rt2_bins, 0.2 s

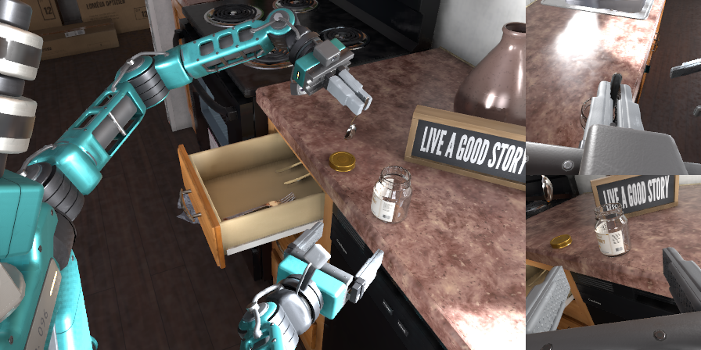R 511 112 1003, 69 71 -12, 72 -70 0, 94. L 577 301 1144, 50 -79 -36, -87 -46 -18, 8. Camera 335 -357 1551, 8 77 -63, 99 -13 -3

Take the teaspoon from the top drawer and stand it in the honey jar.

0 128 128 128 128 128 128 0 156 108 131 100 133 149 255
